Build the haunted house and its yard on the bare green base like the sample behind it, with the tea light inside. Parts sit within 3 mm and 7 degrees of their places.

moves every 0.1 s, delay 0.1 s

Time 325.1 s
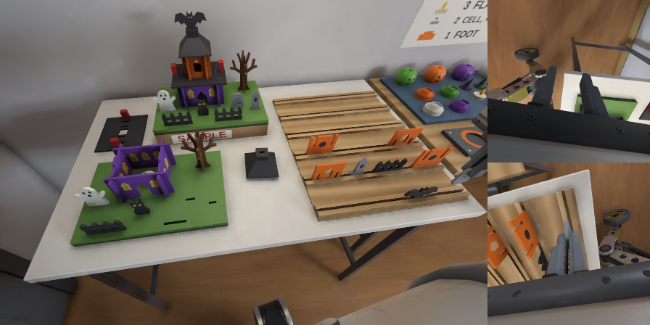C550 R607589314500600500514500401004e626531245 L382575269500600500497500600034e372532198 E483550

R451485499e500502517
R448491498e500502522
R447495498
R447497498
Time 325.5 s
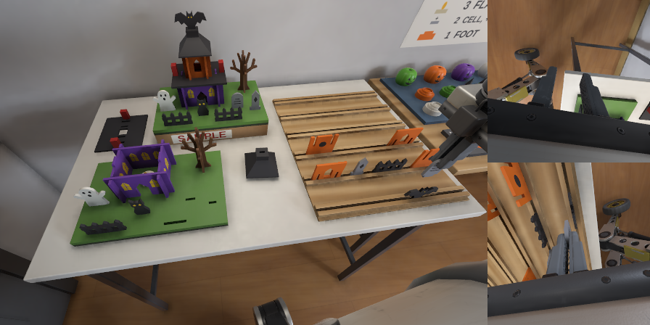C550 R588584313501600500514500401004e626532251 L382575269500600500497500600034e372532198 E483550

R447499498
R447501499
R447502499
R447503498
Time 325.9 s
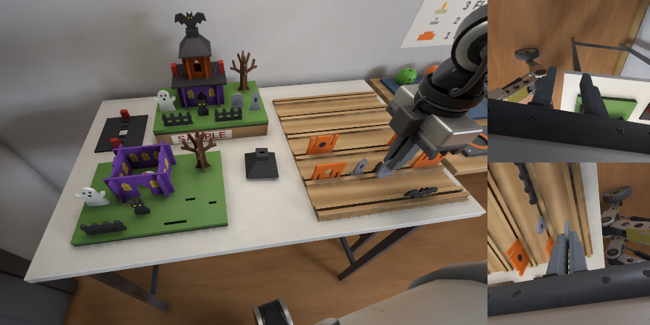C550 R562584313501600500514500401004e621532273 L382575269499600500497500600034e372532198 E483550

R447503498
R447503499
R447503499e464501550
R447504498
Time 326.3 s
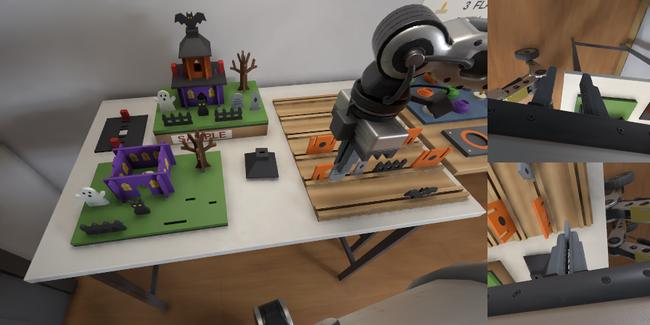C550 R542586312501600500514500401004e613534290 L382575269499600500497500600034e372532198 E483550

R447503498
R447503498
R447503498
R447504498
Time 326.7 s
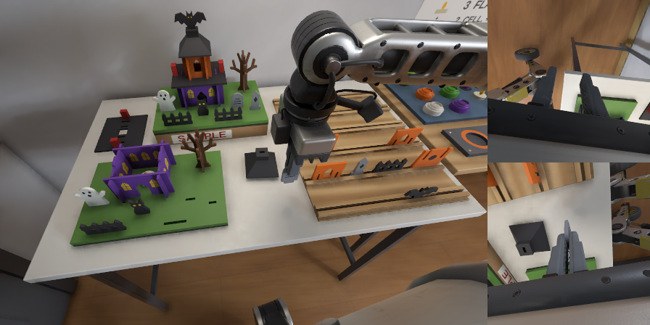C550 R516587311501600500514500401004e588535312 L382575269499600500497500600034e372532198 E483550

R447504498e447499523
R447503498e446499517
R447503499 Le500498500
R447505499
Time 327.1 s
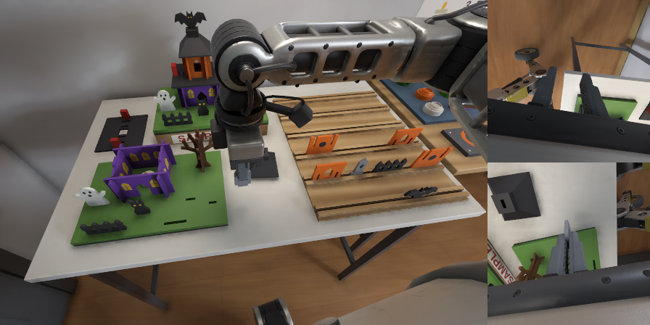C550 R493589311501600500514500401004e564537320 L382575269499600500497500600034e372532198 E483550

R448510498
R451512498
R464518499
R478520500
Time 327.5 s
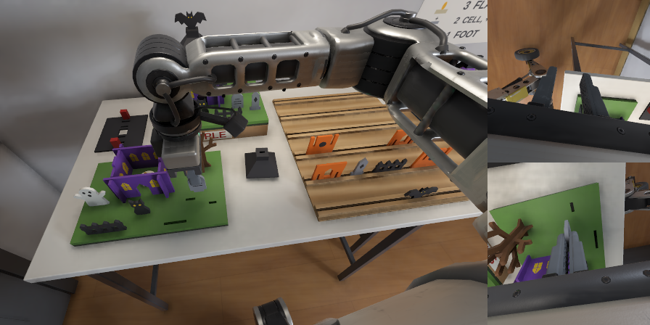C550 R473594310501600500514500401004e544540321 L382575269500600500497500600034e373532198 E483550

R491514500
R497505500
hold
hold
hold
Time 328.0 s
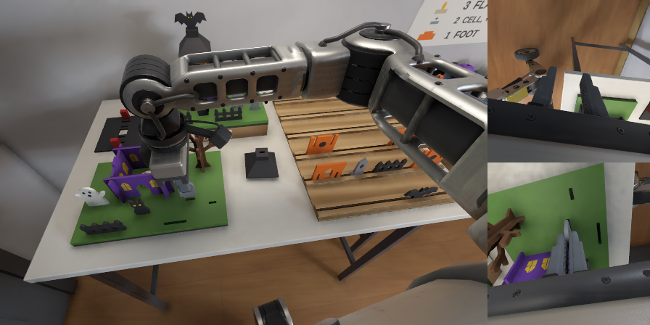C550 R470598310500600500514500401004e542541320 L382575269500600500497500600034e372532198 E483550

R501502500
R501504500
R501506500
R500506500
R500506500
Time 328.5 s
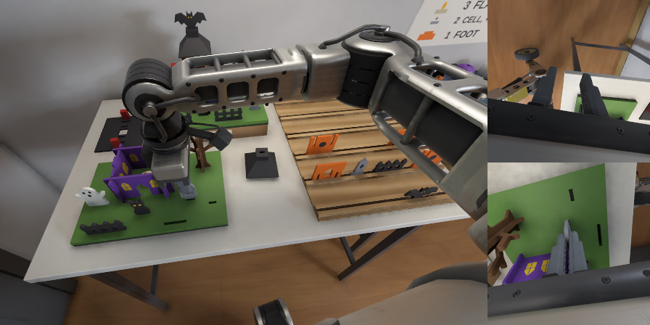C550 R471599310500600500514500401004e542542320 L382575269500600500497500600034e372532198 E483550

R500506500
R500505500
R500504500
hold
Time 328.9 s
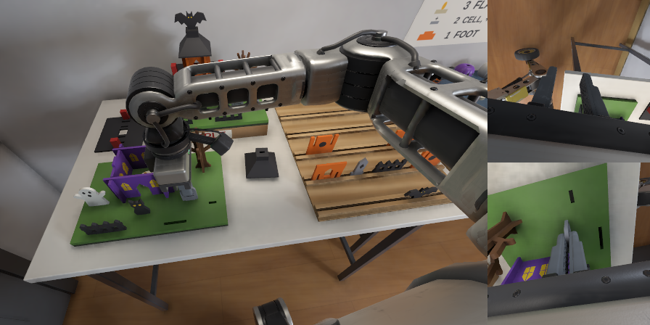C550 R471602310500600500514500401004e542544320 L382575269500600500497500600034e372532198 E483550

R500501500
hold
R500501500500500500520
hold
hold
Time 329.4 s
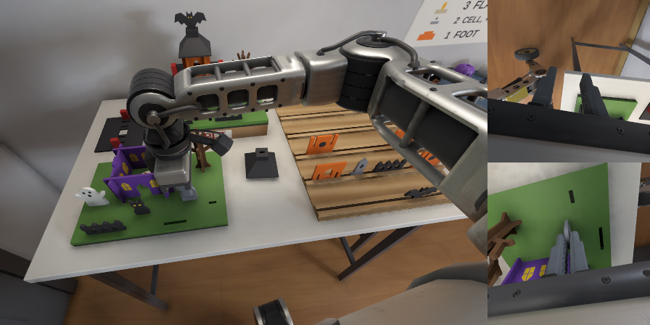C550 R471602310500600500514500401024e542544320 L382575269500600500497500600034e372532198 E483550

hold
R502487500
R507476501
R522474504
